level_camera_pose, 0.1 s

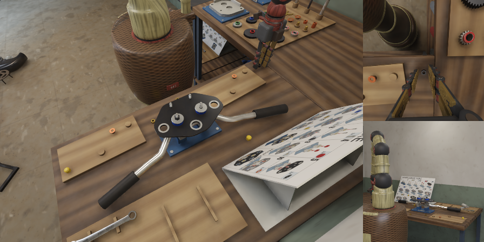R 302 551 679, 0 100 0, 87 0 49, 30. Camera 1422, -6 82 57, 100 7 0
R575638420500600500587500549030

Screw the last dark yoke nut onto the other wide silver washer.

R575638420500600500587500549000
